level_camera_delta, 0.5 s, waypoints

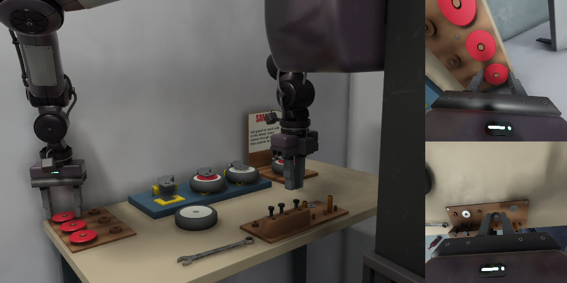R 182 286 889, 0 100 0, 82 0 58, 21. L -355 335 871, 0 100 7, -100 0 -10, 55. Base. Camera 1202, -1 20 98, 100 3 0

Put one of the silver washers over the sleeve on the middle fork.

R394462571500500500497 L500500500500500500495 B500500500
